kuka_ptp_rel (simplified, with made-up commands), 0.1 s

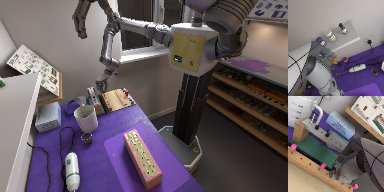R joints 84 84 -117 113 -148 40 -81, 536 -434 95, 3 0 -100, 97 -25 3, 1, tips 16 37 135, 17 62 136, 7 47 80, -11 43 71. L joints 111 38 -62 88 78 -98 72, 675 -6 606, 0 0 -100, -100 0 0, 104, tips 9 10 133, 25 -112 135, 6 -113 135, -11 -113 131. Torso joints 881. Base. Camera 893 461 687, -54 -61 -58, -74 67 -1

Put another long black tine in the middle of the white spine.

R: GRIP(0.0)
R: SET_thumb({thumb_x 0.0, thumb_y 2.5, thumb_z -0.2})
R: SET_index({index_x -0.8, index_y -1.9, index_z -0.3})
R: SET_ring({ring_x 0.0, ring_y -1.0, ring_z 0.0})
